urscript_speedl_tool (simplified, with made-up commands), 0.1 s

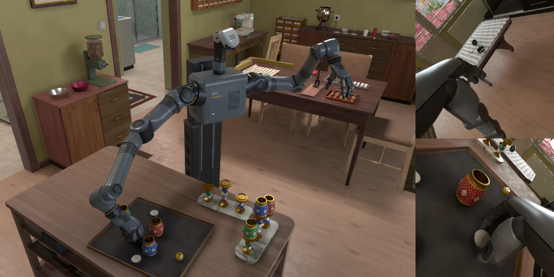R -285 994 951, 0 100 0, 96 0 -29, 32, tips 17 20 124, 26 69 125, 6 69 125, -13 40 66. L 653 571 1534, 0 100 0, -49 0 87, 96, tips 17 13 122, 29 -106 123, 6 -107 125, -18 -107 121. Camera 1020, 1 49 87, 100 -2 0

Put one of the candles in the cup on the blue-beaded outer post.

right: speedl(in_tool([0.000, 0.000, 0.000, 0.00, 0.00, 0.00]), a=5)
right: rq_move(213)
right: set_thumb([0.010, 0.042, -0.010])
right: set_index([-0.010, -0.021, -0.003])
right: set_middle([0.000, -0.033, -0.008])
right: set_ring([0.000, 0.000, -0.020])
left: speedl(in_tool([0.000, 0.000, 0.000, 0.00, 0.00, 0.00]), a=5)
left: rq_move(0)
left: set_thumb([0.000, 0.000, 0.000])
left: set_index([0.000, 0.000, 0.000])
left: set_middle([0.000, 0.000, 0.000])
left: set_ring([0.000, 0.000, 0.000])
